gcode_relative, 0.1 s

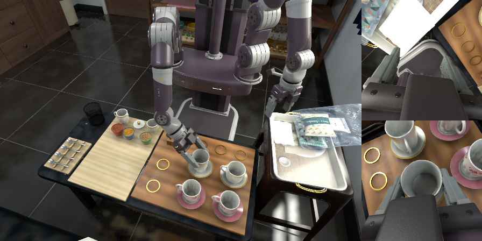R 463 86 97, 15 71 -69, 98 -21 -1, 68. L 231 333 223, 0 0 -100, 65 -76 0, 78. Base. Camera 937 179 822, -64 -23 -73, -33 94 -1

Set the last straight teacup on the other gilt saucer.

T1 G91 G1 X0.0 Y0.0 Z0.0 A0.0 B0.0 C0.0 S53.8
